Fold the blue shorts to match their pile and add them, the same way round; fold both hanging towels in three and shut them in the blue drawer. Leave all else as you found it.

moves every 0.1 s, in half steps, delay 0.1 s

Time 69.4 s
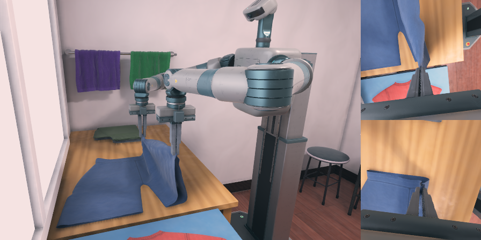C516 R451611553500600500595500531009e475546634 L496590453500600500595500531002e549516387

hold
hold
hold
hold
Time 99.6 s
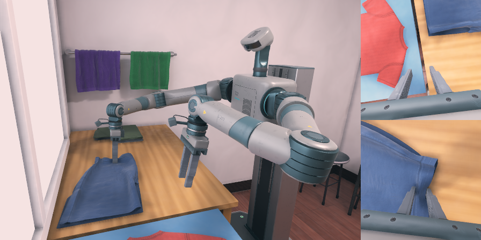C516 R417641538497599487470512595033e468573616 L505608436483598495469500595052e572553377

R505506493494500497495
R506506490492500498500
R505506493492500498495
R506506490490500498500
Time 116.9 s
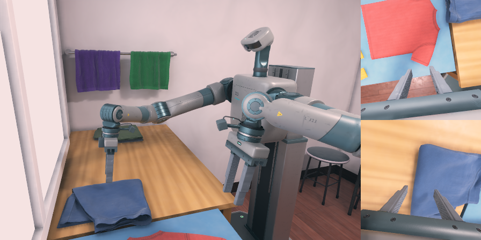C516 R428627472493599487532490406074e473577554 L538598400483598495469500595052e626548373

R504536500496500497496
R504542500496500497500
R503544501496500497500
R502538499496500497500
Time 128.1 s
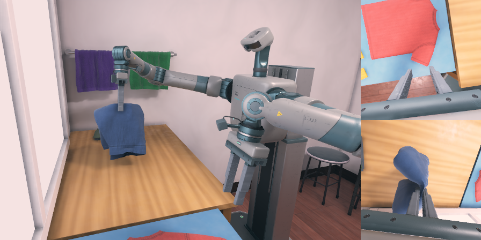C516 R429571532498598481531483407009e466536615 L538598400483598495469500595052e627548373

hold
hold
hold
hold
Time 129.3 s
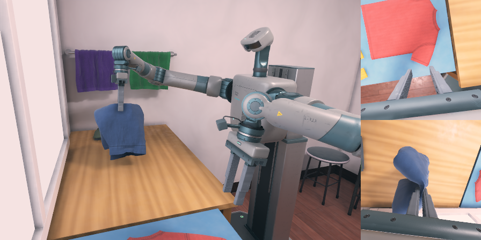C516 R429571532498598481531483407009e466536615 L538598400483598495469500595052e627548373

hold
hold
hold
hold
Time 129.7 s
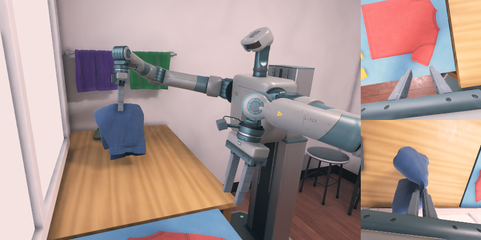C516 R429571532498598481531483407009e466536615 L538598400483598495469500595052e627548373

R500498513504500503500e502492504
R497496524510502506500e504476503
R494494540517502507500e507460505
R493494551523502508500e511450508
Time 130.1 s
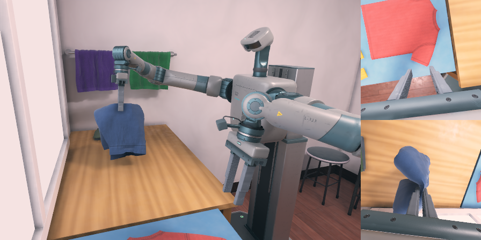C516 R428571534497599483531485406009e466535616 L537598400483598495469500595052e627548373

R492494561528502510500e514442509
R491494568532502513500e515440508
R488492572533504512500e516440505
R489490574533504512500e517440502
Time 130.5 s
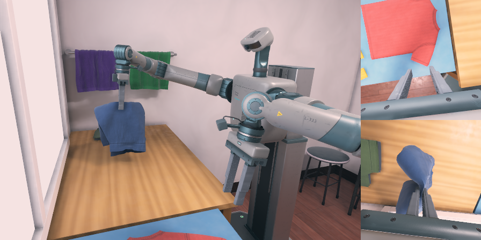C516 R427571542492600498531500405009e468526618 L538598400483598495469500595052e627548373

R489490574533504512500e518444504
R489490574533502512500e518444500
R486496573533502512500e518446495
R486500571533502512500e518446491
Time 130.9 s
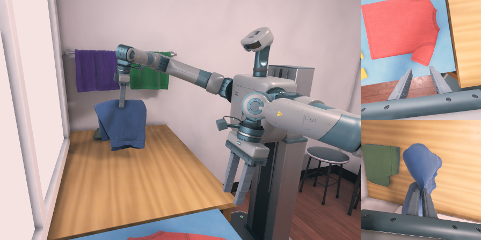C516 R425570554485597517528520406009e471516619 L538598400483598495469500595052e627548373

R485502569533504512500e517452489
R485502569533504512500e515456485
R485502569533504512500e514460484
R485504569533502512500e509472484
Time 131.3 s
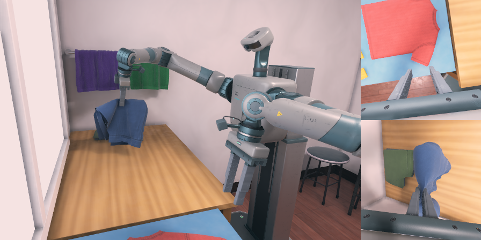C516 R422570566480591535525539412008e474508618 L538598400483598495469500595052e627548373

R485504567532502510500e504484486
R488502563531502511500
R490500553525502509500
R492500540520502508500
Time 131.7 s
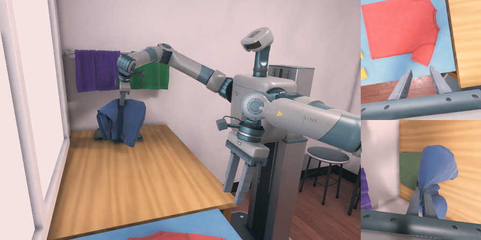C516 R420571575476583550521555419008e476504617 L538598400483598495469500595052e627548373

R495498525
hold
hold
hold
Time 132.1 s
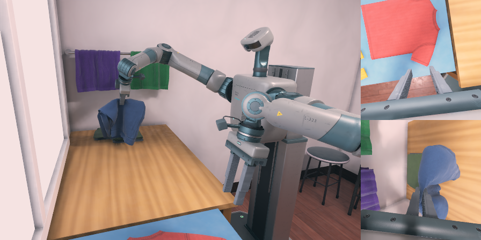C516 R418572581473577559518564425008e476504616 L537598400483598495469500595052e627548373

hold
hold
R503498501
R503500501
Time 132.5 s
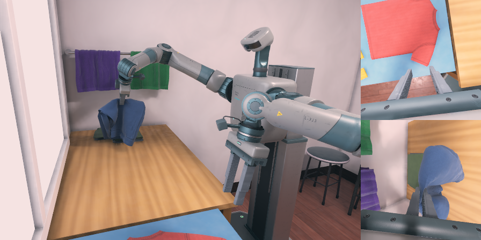C516 R418572582473577559518564425008e476504616 L538598400483598495469500595052e627548373

hold
hold
hold
hold
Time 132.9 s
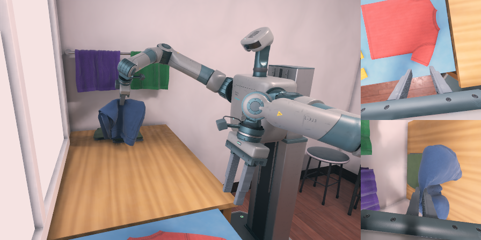C516 R418572581473577559518564425008e476504616 L538598400483598495469500595052e627548373

hold
hold
hold
hold
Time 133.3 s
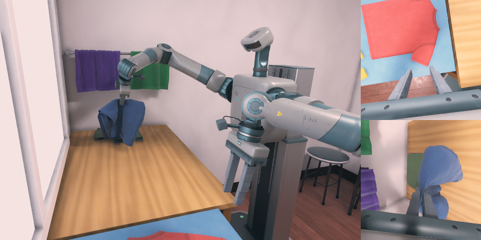C516 R418572581473577559518564425008e476504616 L538598400483598495469500595052e627548373

hold
hold
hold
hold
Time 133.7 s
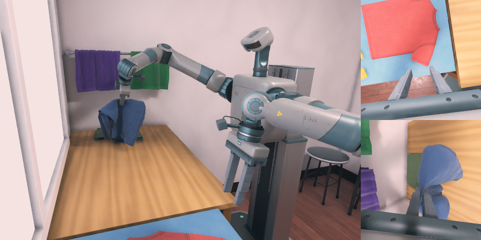C516 R418572581473577559518564425008e476504616 L538598400483598495469500595052e627548373

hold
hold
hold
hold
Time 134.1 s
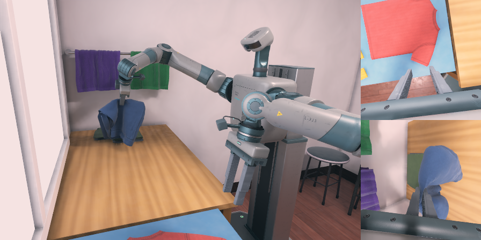C516 R418572581473577559518564425008e476504616 L538598400483598495469500595052e627548373

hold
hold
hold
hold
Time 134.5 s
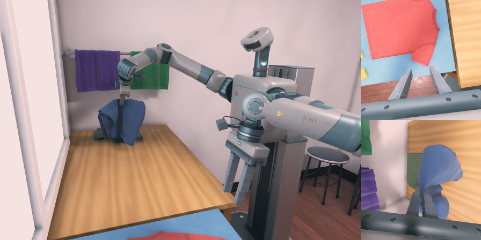C516 R418572581473577559518564425008e476504616 L538598400483598495469500595052e627548373

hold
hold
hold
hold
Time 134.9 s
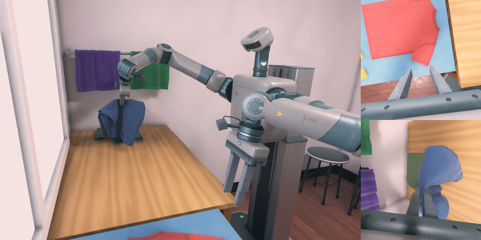C516 R418572581473577559518564425008e476504616 L538598400483598495469500595052e627548373

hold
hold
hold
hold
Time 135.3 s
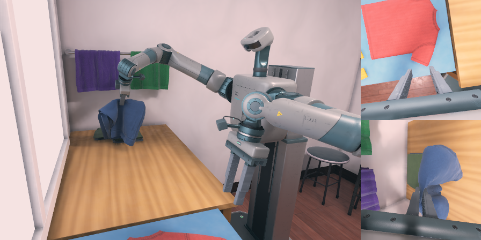C516 R418572581473577559518564425008e476504616 L538598400483598495469500595052e627548373

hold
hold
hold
R499502514
R495508525503500501500
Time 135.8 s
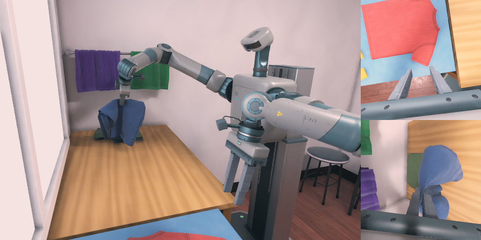C516 R418572581473577559518564425008e476504616 L538598400483598495469500595052e627548373

R492516540
R490520549502500499500
R488522554
R485526558502500499500
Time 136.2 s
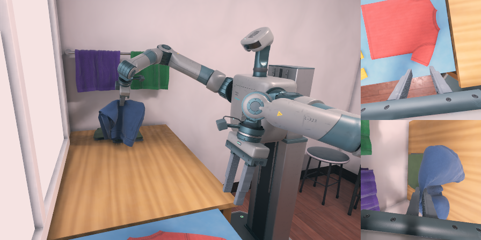C516 R417574586473576559518564426008e476506620 L538598400483598495469500595052e627548373

R484530560502498499500
R484534560
R484536560499498498500
R483538559
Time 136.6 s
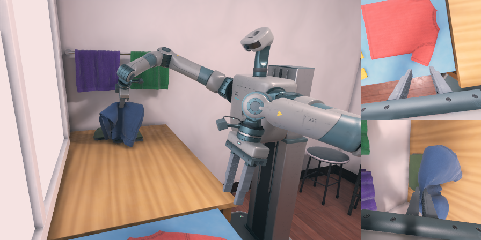C516 R414580596474576559520564426008e476510627 L537598400483598495469500595052e627548373

R483540557497498499500
R482542555e503526532
R482542555497498499500e505524531
R482540555497498499500e504524529
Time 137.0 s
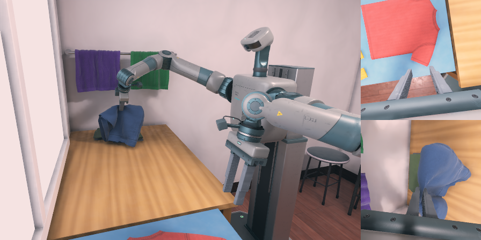C516 R411587605474577558521563425008e477514633 L538598400483598495469500595052e627548373

R482540555496498497500e505526531
R483540557495498498500
R482538559492498498500e508538541
R481536558490498498500e511544546
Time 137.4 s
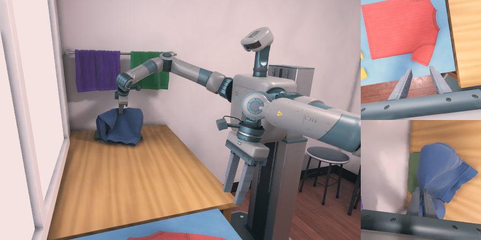C516 R408594614475579556522561424008e479518639 L538597400483598495469500595052e627548373

R482534559490500498500e509548543
R482536559492500498500e510538536
R480534560492500498500
R481534558492498498500
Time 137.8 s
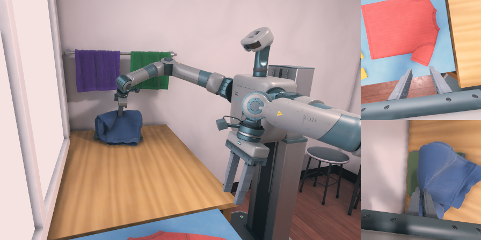C516 R405600624476582551524556421008e481525647 L538597400483598495469500595052e627548373

R481534558492498498500
R481534558490498498500
R481536558490498498500
R481534558487498498500
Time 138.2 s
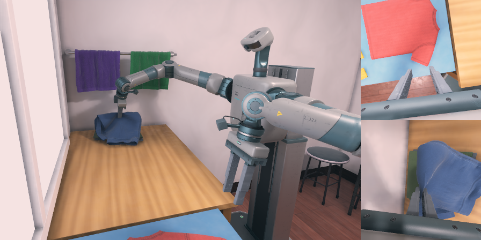C516 R401607634477585547525552418008e483529652 L538597400483598495469500595052e627548373

R481534558487500498500
R481534558486500496500
R481534558487498498500
R482534555487498498500
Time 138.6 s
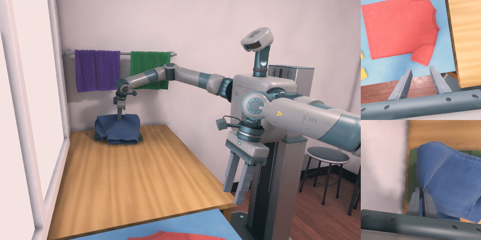C516 R398613643479589541526545415008e485534656 L537597400483598495469500595052e627548373

R482530552489498497500
R484528547489498497500
R486524541492498498500
R489520535493500499500
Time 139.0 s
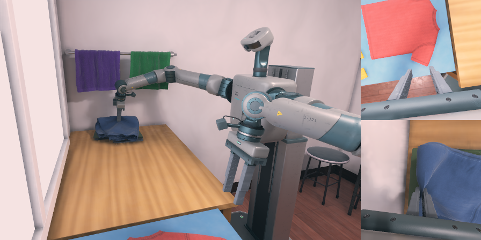C516 R395619652481592534528538412008e486538658 L537597400483598495469500595052e627548373

R494512523
R498504513497500499500
hold
hold
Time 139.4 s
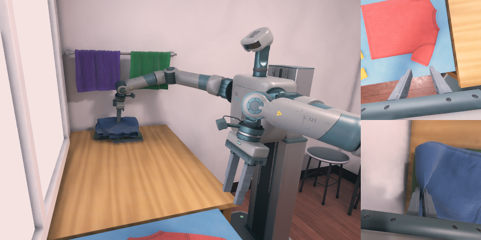C516 R393622656481593531529535411008e486540659 L537597400483598495469500595052e627548373

hold
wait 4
R504500503499496498500
R503504505501492497500
R504508507500488496500
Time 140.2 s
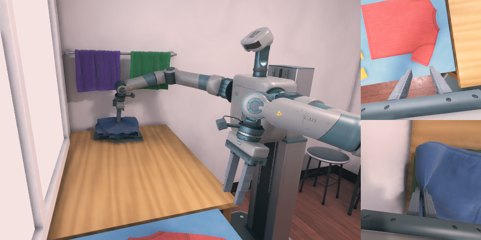C516 R393622657482594530530535411008e486540658 L537597400483598495469500595052e627548373

R504510507500486496500
R504512507500486496500
R503510505500486496500
R503510505500486496500
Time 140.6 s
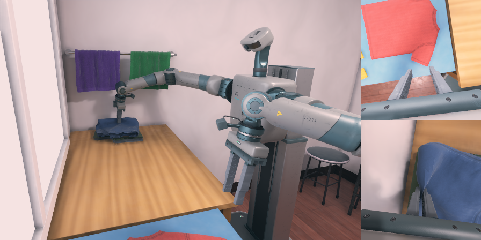C516 R393624658482594529538534414008e486541659 L537597400483598495469500595052e627548373

R503508505500488496500
R503506505498492496500
hold
hold
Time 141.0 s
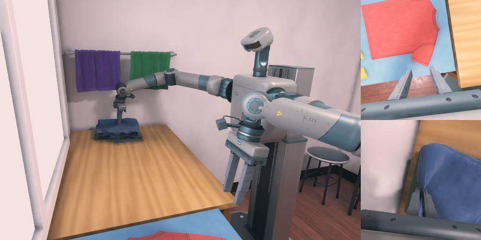C516 R393626658482595527543532416008e486542659 L537597400483598495469500595052e627548373

hold
R503498501
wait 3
R501498506500502500510
R499498512500504500524e493498490
R497498515500506500500e494498489
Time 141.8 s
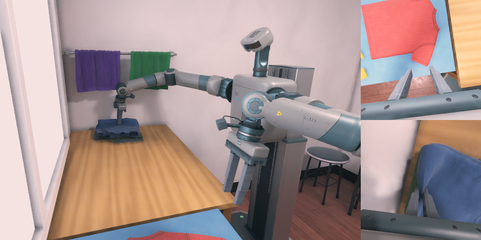C516 R393626659483595527544532416018e486542659 L537597400483598495469500595052e627548373

R497496515501506502500e493496490
R497496515501506502500
R497496515502506504500
R495496516502506504500
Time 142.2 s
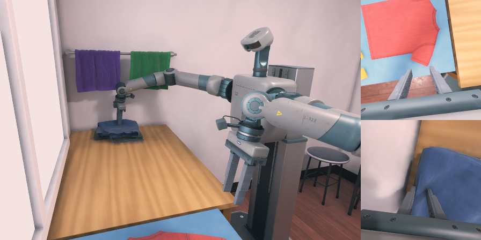C516 R393626661483595527540532414032e486542658 L537597400483598495469500595052e626548373

R496496518502506504503
R496496518502506504500
R498496517502506504500
R498496513
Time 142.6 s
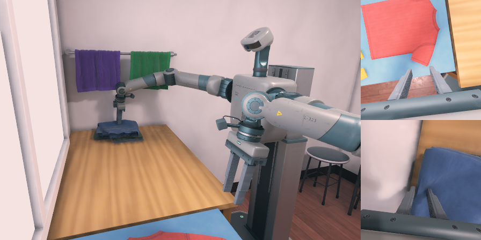C516 R392625664483594529537533413035e485542658 L537597400483598495469500595052e627548373

hold
hold
hold
hold
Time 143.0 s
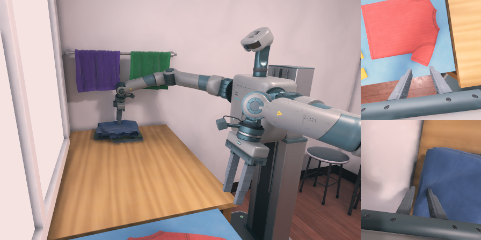C516 R391625666482594530535534413035e485542658 L537597400483598495469500595052e627548373

hold
hold
R504496498
hold
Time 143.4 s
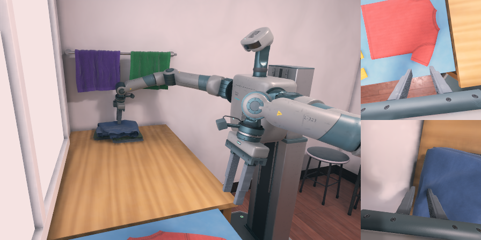C516 R391625666482594530535534413035e485542658 L537597400483598495469500595052e627548373

hold
hold
R506482494503502501500
R509466486504502503500
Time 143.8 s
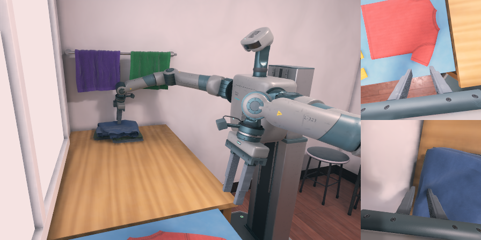C516 R391625665482594530535534413035e485542658 L537597400483598495469500595052e627548373

R513448477505504504500
R518440470505504504500
R526438459506506503500
R531442447506504503500
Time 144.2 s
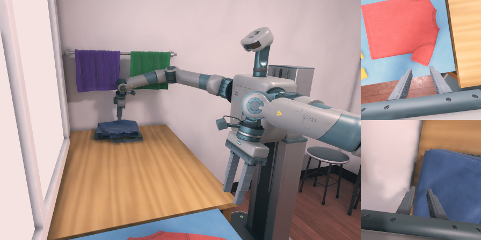C516 R393617662481593533532537413035e487538660 L537597400483598495469500595052e627548373

R537446437506504503500
R540448431506504503500
R543452427506504503500
R544452425506504503500e499466489
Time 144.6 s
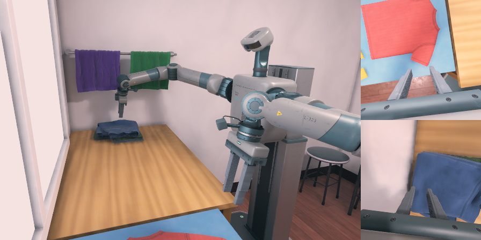C516 R398609653480591536530541414035e489534661 L537597400483598495469500595052e626548373

R544454425505502502500e494468485
R544454425505502502500
R545454426505504502500
R547454426506504503500
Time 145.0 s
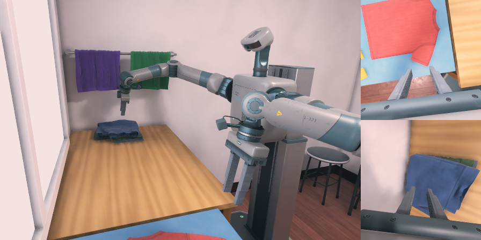C516 R406601638478589540527545415035e489529660 L537597400483598495469500595052e626548373

R546454424506504503500
R546456424505504502500
R545456426505504502500e482466462
R543456427505504502500
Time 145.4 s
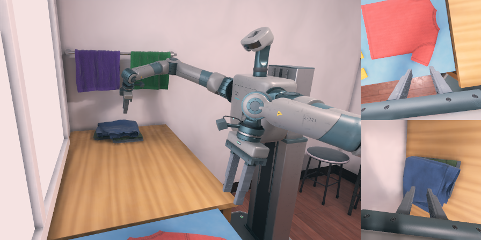C516 R412594627477587544525549416035e488525657 L538597400483598495469500595052e627548373

R541460433506504503500
R539462436
R535468446504502503500
R528472455503502501500
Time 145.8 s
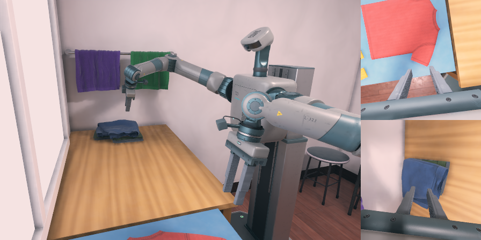C516 R419587614476585547522552418035e485519651 L538598400483598495469500595052e627548373

R519482472
R510490485
hold
hold
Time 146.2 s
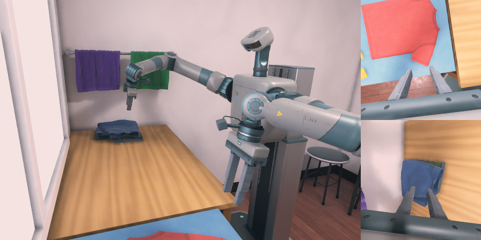C516 R422584609477584549521553418035e484517647 L538598400483598495469500595052e627548373

hold
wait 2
R505500497499494498500
R511502490498486496500
R517504480496478493500
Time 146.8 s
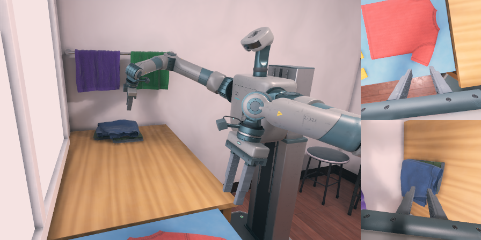C516 R422584608476585548523553418035e484517647 L537598400483598495469500595052e627548373

R520506474497470490500
R523506467496464488500
R525508462495460487503e506498508
R529508460495458487500e507498510
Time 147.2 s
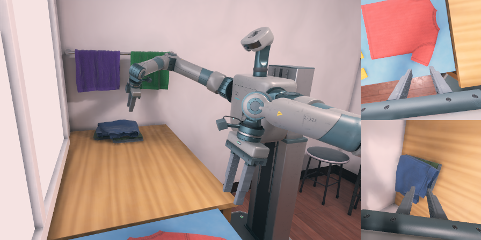C516 R425585604474586543537550422035e485517649 L538597400483598495469500595052e627548373

R529510460495456487500e507500510
R529510460493456488500
R529510460493456486500
R529510460494458485500
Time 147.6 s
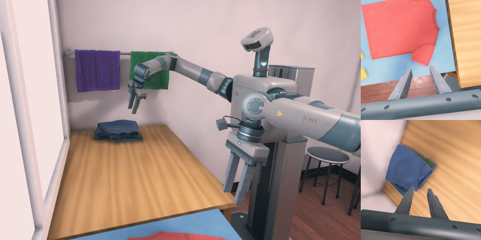C516 R430587596470590532561544434038e486517651 L538598400483598495469500595052e626548373

R530510459494458485503
R530510459495458487500
R530508459495458487503
R530508459495456487500
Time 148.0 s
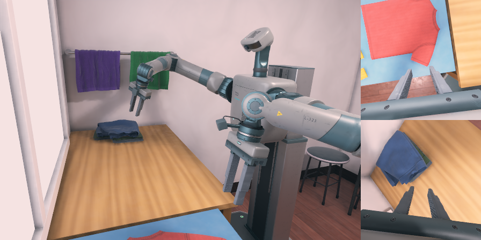C516 R434589589471593522579536450043e487518652 L537597400483598495469500595052e626548373

R530508459493456486500e501502502
R531510461493456486500
R531508461493458486500
R533508460494458485500
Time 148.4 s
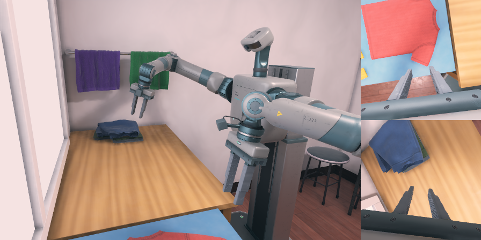C516 R438591583474596513590529469043e487519653 L537597400483598495469500595052e626548373

R533510460495458487503
R534514462494458492500
R534518462493458499500
R533524464490458507500
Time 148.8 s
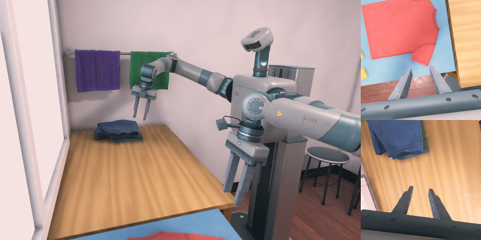C516 R444593575479598504597521494046e486520653 L537598400483598495469500595052e626548373

R535526463489458510500
R535530463489458513500
R535530463490458515500e508520519
R535530463490458515500
